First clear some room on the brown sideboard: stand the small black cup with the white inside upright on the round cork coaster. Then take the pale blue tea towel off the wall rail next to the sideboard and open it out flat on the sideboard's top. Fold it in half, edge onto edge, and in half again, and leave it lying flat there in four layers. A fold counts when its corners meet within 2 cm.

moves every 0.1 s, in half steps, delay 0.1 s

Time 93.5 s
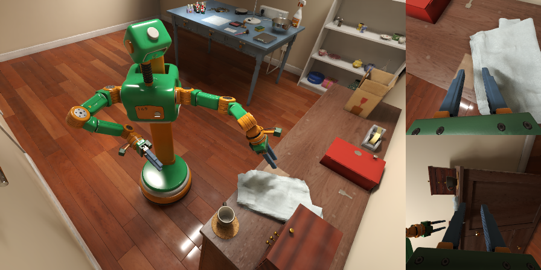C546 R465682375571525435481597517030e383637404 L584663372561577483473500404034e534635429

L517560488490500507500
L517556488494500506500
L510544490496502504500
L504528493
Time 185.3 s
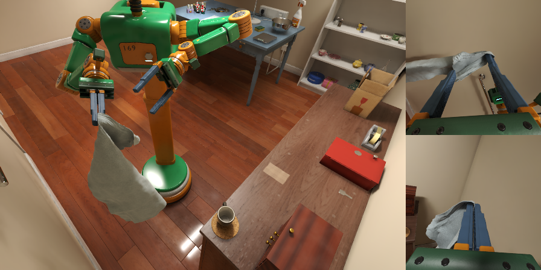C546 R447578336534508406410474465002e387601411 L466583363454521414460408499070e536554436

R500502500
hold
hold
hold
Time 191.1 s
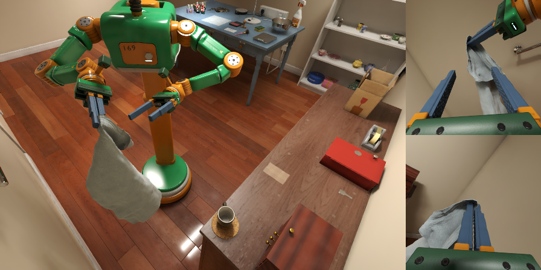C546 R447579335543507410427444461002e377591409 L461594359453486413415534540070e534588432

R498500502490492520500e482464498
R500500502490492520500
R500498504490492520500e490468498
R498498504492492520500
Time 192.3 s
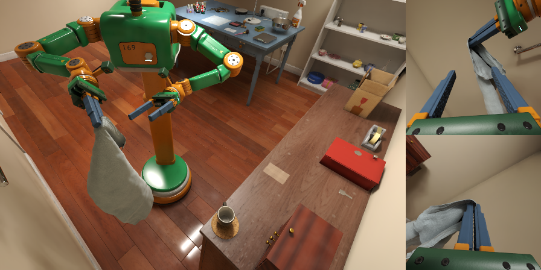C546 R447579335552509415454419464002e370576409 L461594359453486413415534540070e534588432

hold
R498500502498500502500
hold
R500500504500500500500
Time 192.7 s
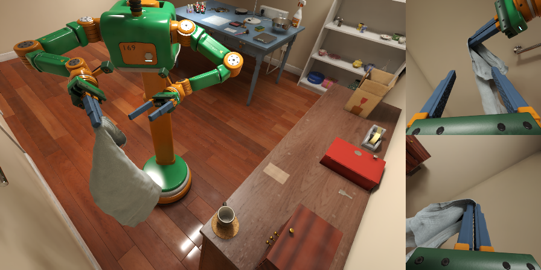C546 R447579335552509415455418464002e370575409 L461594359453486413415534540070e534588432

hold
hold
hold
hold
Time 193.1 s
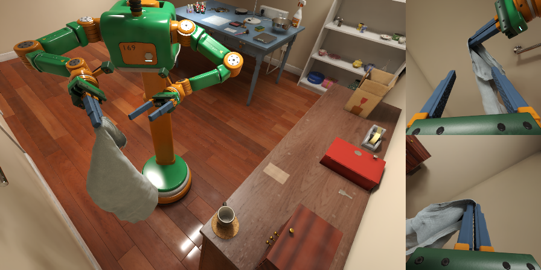C546 R447579335552509415455418464002e370575409 L461594359453486413415534540070e534588432

R498498502
hold
hold
hold
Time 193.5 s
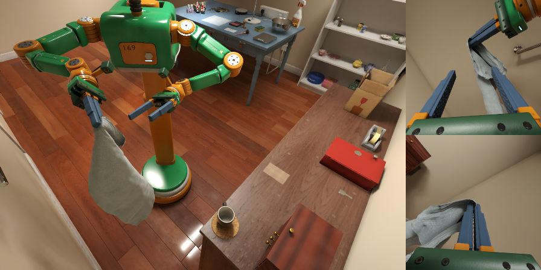C546 R447579335552509415455418464002e370575409 L461594359453486413415534540070e534588432

hold
hold
hold
hold
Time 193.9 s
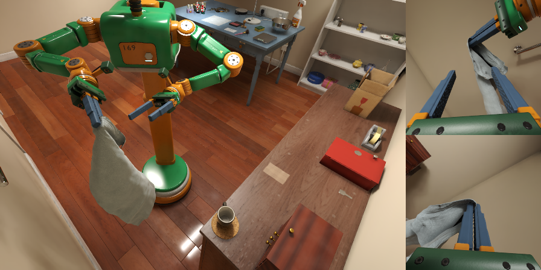C546 R447579335552509415455418464002e370575409 L461594359453486413415534540070e534588432

hold
hold
hold
hold
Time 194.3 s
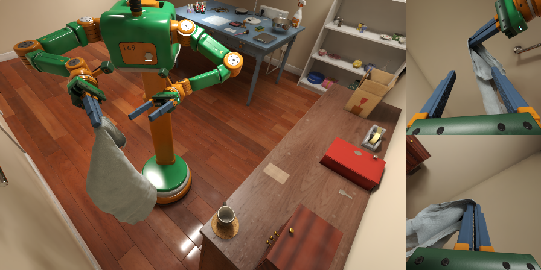C546 R447579335552509415455418464002e370575409 L461594359453486413415534540070e534588432

hold
hold
hold
hold
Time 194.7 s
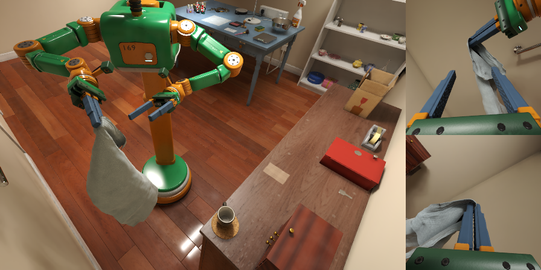C546 R447579335552509415455418464002e370575409 L461594359453486413415534540070e534588432

hold
hold
hold
hold
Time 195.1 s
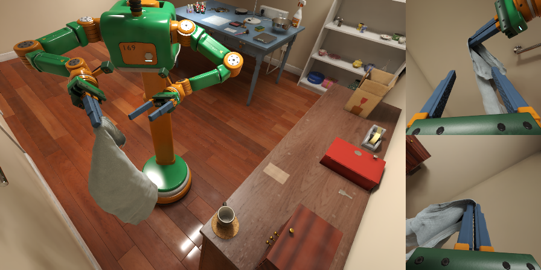C546 R447579335552509415455418464002e370575409 L461594359453486413415534540070e534588432

hold
hold
hold
hold
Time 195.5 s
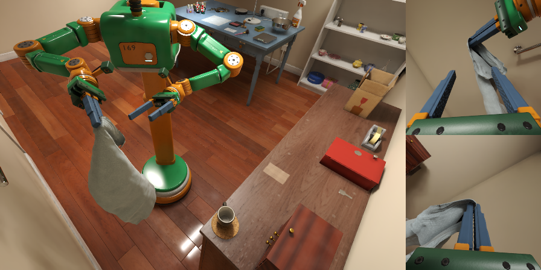C546 R447579335552509415455418464002e370575409 L461594359453486413415534540070e534588432

hold
hold
hold
hold
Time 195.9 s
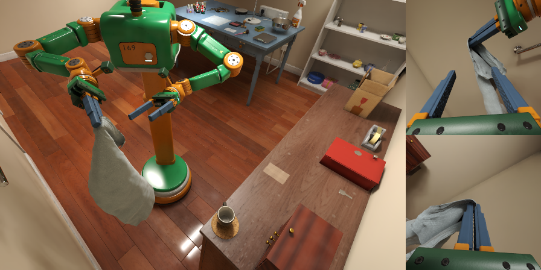C546 R447579335552509415455418464002e370575409 L461594359453486413415534540070e534588432

hold
hold
hold
hold
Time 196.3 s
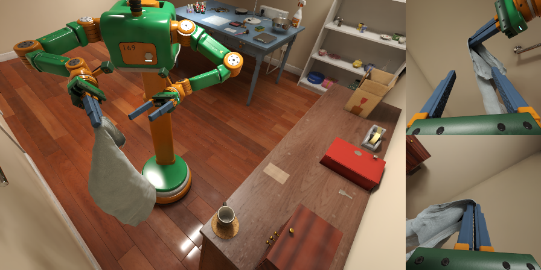C546 R447579335552509415455418464002e370575409 L461594359453486413415534540070e534588432

hold
hold
hold
hold
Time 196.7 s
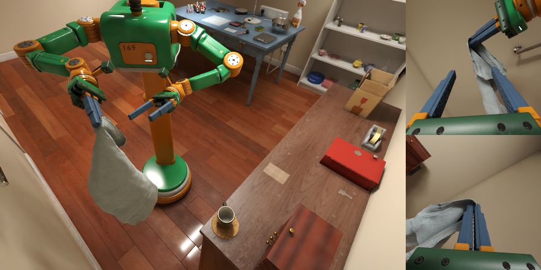C546 R447579335552509415455418464002e370575409 L461594359453486413415534540070e534588432

hold
hold
hold
hold
hold
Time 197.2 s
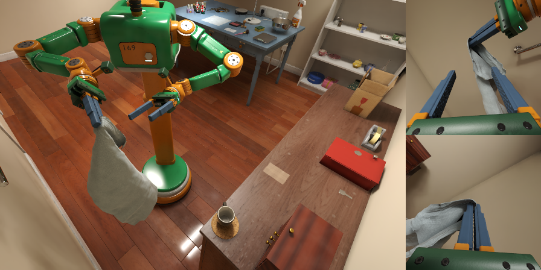C546 R447579335552509415455418464002e370575409 L461594359453486413415534540070e534588432

hold
hold
hold
hold
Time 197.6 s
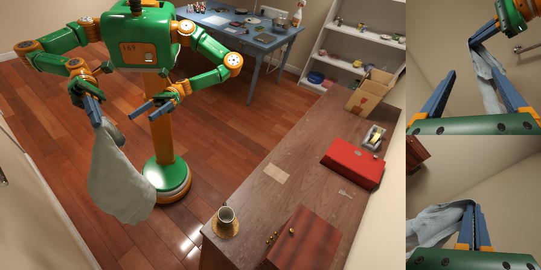C546 R447579335552509415455418464002e370575409 L461594359453486413415534540070e534588432

hold
hold
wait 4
L494500500498496504500
R500500504502500502500 L486500496496494508504
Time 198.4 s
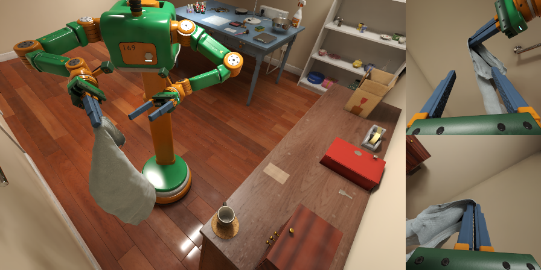C546 R447579335552509415455418464002e370575409 L461594359454486412414534539070e534588432

R500500504504498504500e502478498 L474502492492490514500
R498498502506498504500e502470498 L466502488490484520506
R496498502508498504500 L460502488488482522500
R498500502508498506500e502470500 L458504489488482522500
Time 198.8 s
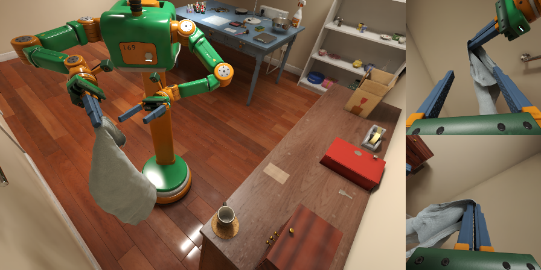C546 R447579335552514416457419460002e370571409 L455594356465475410407524529077e525595426

R500498504508498506500 L462502488490484522500
R500498504508500506500e506468500 L470500488490486518503
R500498504506500504500 L480496484494490512500
L488492480498496506500
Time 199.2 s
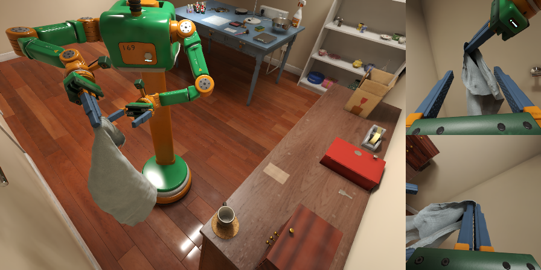C546 R447579335552521417461420455002e371565409 L447594353481463409402511516080e509605421

Re504488500 L494490478
L496490476500500500500
R502500502500500502500 L496490476
L498490476
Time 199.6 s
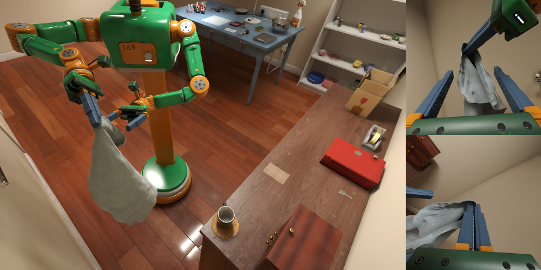C546 R447579335552522417461420455002e371562409 L445592347483462409402510515080e504605418

L498488476
L496488478500500500500
L496490478
L498488480
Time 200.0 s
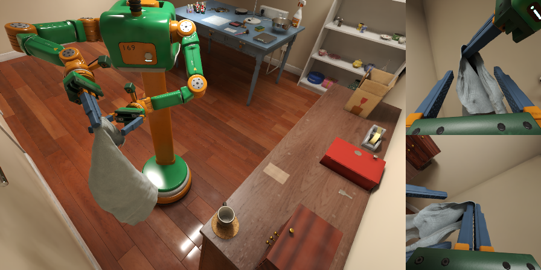C546 R447579335551522417462420455002e371562409 L444590341483462409402510515080e501603416

L498492486
L500496492
hold
L500498502
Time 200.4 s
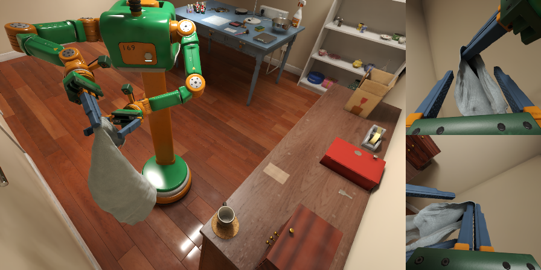C546 R447579335552522417462420455002e371562409 L444589337483462409402510515080e499602415

hold
hold
hold
hold
R504500504
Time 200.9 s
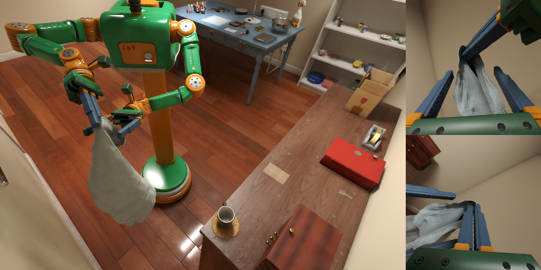C546 R447579335552522417462420455002e371562409 L443589337483463409402510515080e499602415

L504498504
R504500504
hold
hold
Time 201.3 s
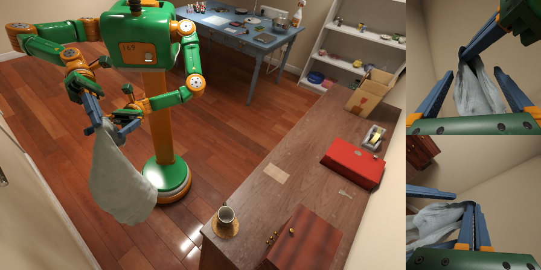C546 R447579335551522417462420455002e371562409 L444588338483463409402510515080e500602415

hold
hold
hold
hold
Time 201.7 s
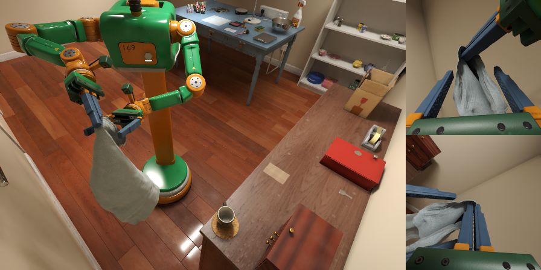C546 R447579335552522417462420455002e371562409 L444588338483463409402510515080e500602415

hold
hold
L500500504500500500493
hold
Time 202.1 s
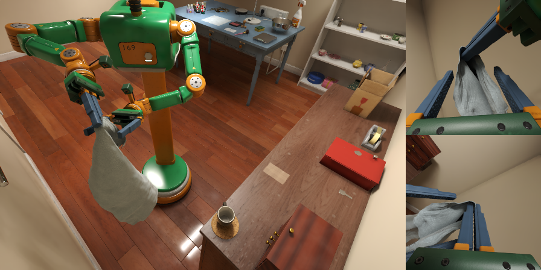C546 R447579335552522417462420455002e371562409 L444588338483463409402510515080e500602415

hold
L502498502500500500488
hold
hold
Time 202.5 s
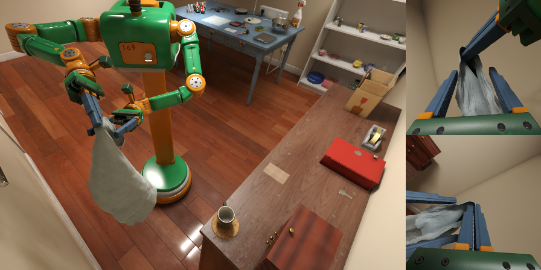C546 R447579335552522417462420455002e371562409 L444588338483463409402510515061e500602415

L500500504500500500488
hold
hold
L502498502
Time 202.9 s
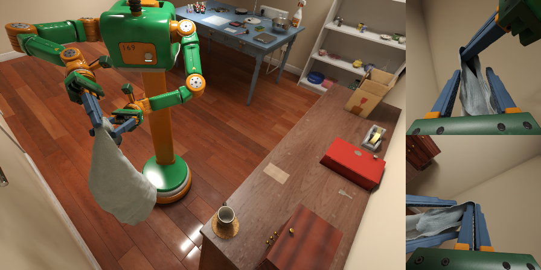C546 R447579335552522417462420455002e371562409 L444589338483463409402510515049e500602415

L502498502498500500490
L502498504498500500490
L502500504500500500497
hold
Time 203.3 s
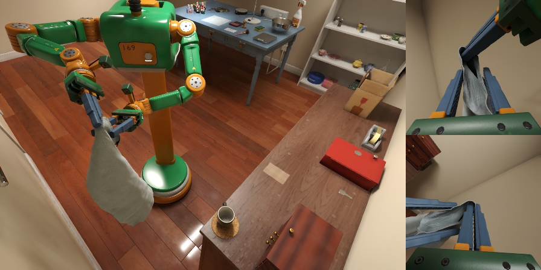C546 R447579335552522417462420455002e371562409 L444588338483462409402510515036e500602415

hold
hold
L500498502500500500490
hold
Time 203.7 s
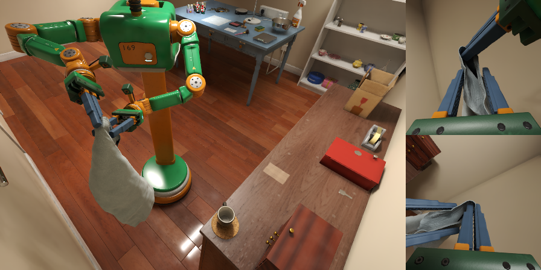C546 R447579335552522417462420455002e371562409 L444589338483462409402510515027e500602415

L502498504500500500497
L502500504
hold
hold
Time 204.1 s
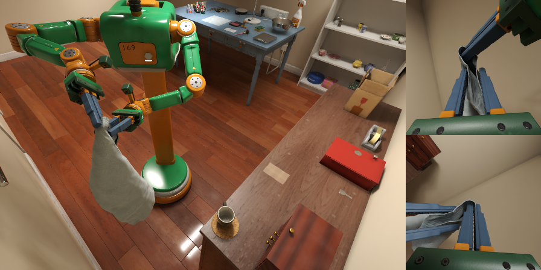C546 R447579335552522417462420455002e371562409 L444589338483463409402510515023e500602415

L500498502500500500493
hold
hold
hold
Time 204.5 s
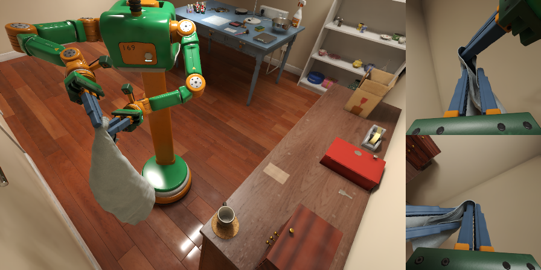C546 R447579335552522417462420455002e371562409 L444588337483463409402510515016e500602415

hold
hold
L502500504500500502503
hold
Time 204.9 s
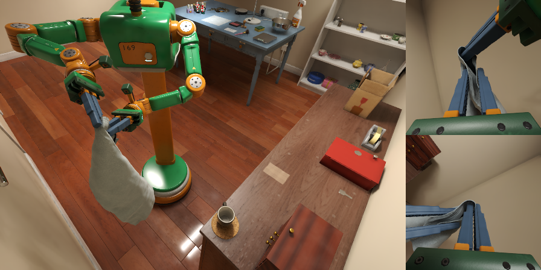C546 R447579335552522417462420455002e371562409 L444588337483463409402510515017e500602415

L500498504500500500497
hold
L502498502498500500491
hold
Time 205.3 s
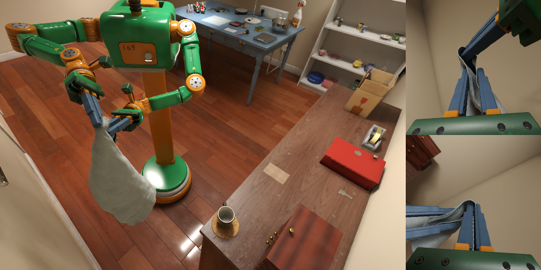C546 R447579335552522417462420455002e371562409 L444588338483463409402509515009e500602415

L502500504500500500509
L502504506
L502508508
L502510510500500500497
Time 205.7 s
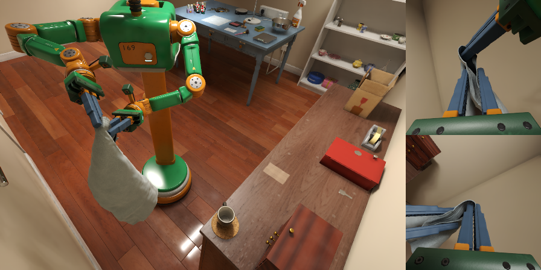C546 R447579335552522417462420455002e371562409 L444589338483462409402509515017e500602415

L504512510
L504510510
L504508508
hold
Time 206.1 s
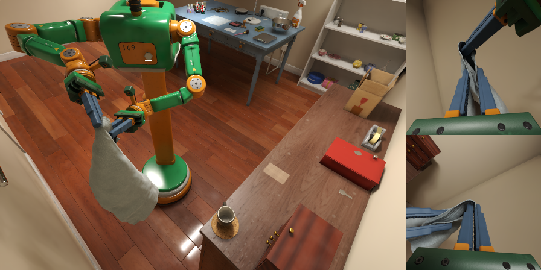C546 R447579335552522417462420455002e371562409 L444592340483462409402509515014e500603416

hold
hold
hold
L500498502500500500493
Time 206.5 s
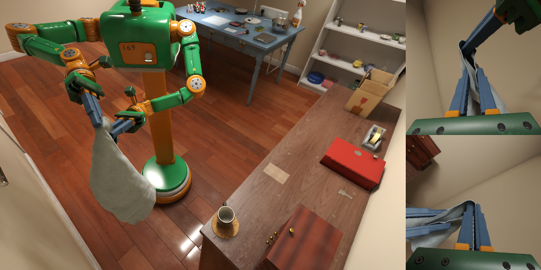C546 R447579335552522417462420455002e371562409 L445592340483462409402510515014e500603416

L500498504500500500493
L502498504500500500493
L502500502
L500500502500500500495
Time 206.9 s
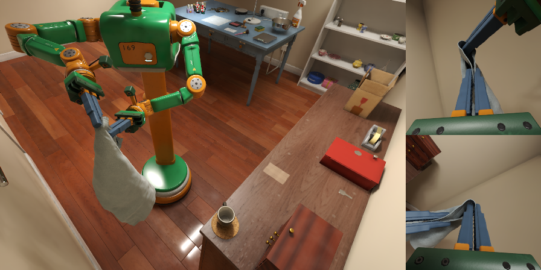C546 R447579335552522417462420454002e371562409 L445592340483463409402510515003e500603416

hold
hold
hold
hold
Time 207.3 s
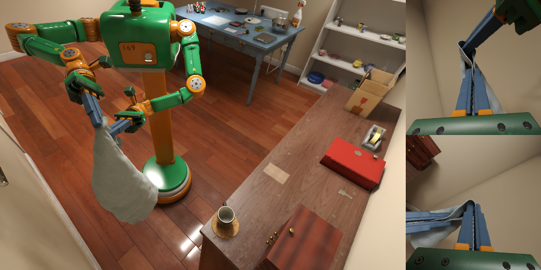C546 R447579335552522417462420454002e371562409 L444592339483463409402509515003e500603416

hold
hold
hold
hold
hold
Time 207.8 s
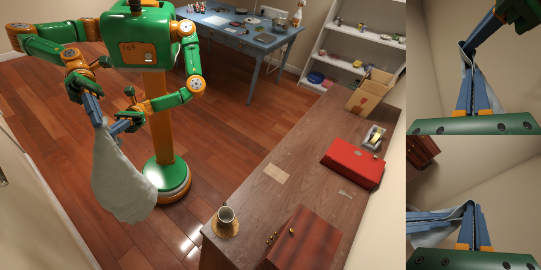C546 R447579335551522417462420454002e371562409 L444592339483463409402509515003e500603416

hold
hold
hold
hold
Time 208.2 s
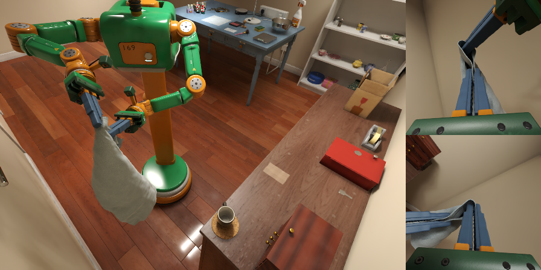C546 R447579335552522417462420454002e371562409 L444592339483463409402509515003e500603416

hold
hold
L502498504500504500500
L502498504502510500500e516488494
L502498502504518500500
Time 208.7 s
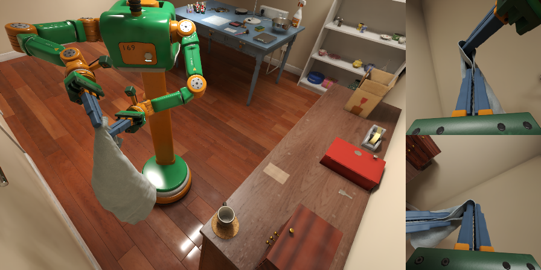C546 R447579335552522417462420454002e371562409 L444592340481463409402510517003e501603416

L502500500506522502500
L502498500506526502500
L502496502506528500500
L502496502506528500500
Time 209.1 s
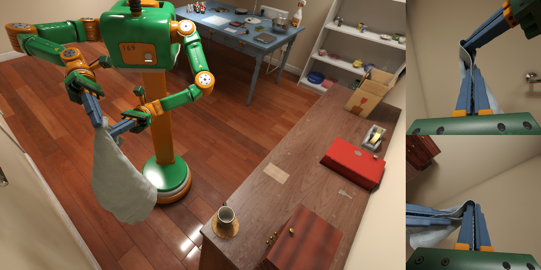C546 R447579335552522417462420455002e371562409 L445592339465467413407508535003e508599416

L500498502506528502500
L500498504506528502500
L502496502506528500500
L502496502508528500500
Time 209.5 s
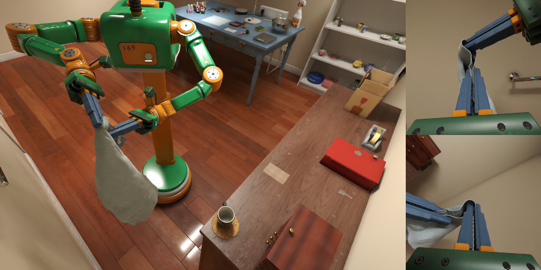C546 R447579335552522417462420455002e371562409 L445591339447470421416505555003e515595417

L502498504508528502500
L502498504506526502500
L502498502506524500500
L502498504506518500500
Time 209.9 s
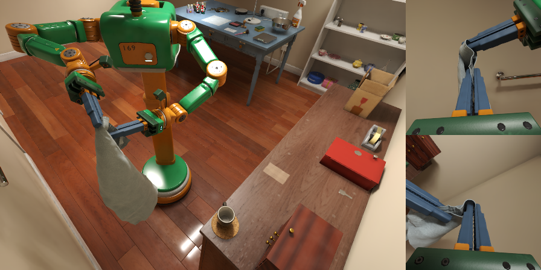C546 R447579335551522417462420455002e371562409 L445591339431474432430502571003e518589416

L500498504504512500500
hold
L498498504502502500500
hold
